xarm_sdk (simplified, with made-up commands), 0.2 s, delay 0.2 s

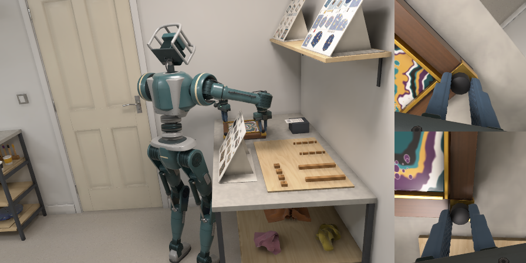R 465 -346 62, 0 0 -100, 75 -67 0, 23. L 581 23 59, 0 0 -100, 41 91 0, 24. Base. Camera -1311 -1219 770, 74 59 -33, 59 -80 -11
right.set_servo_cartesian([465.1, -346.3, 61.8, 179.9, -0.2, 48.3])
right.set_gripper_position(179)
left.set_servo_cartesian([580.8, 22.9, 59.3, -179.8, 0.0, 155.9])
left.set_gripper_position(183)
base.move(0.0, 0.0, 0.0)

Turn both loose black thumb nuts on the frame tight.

right.set_servo_cartesian([464.1, -347.3, 61.8, 179.9, -0.3, 28.4])
right.set_gripper_position(101)
left.set_servo_cartesian([580.8, 22.8, 59.3, -179.9, 0.1, 136.6])
left.set_gripper_position(106)
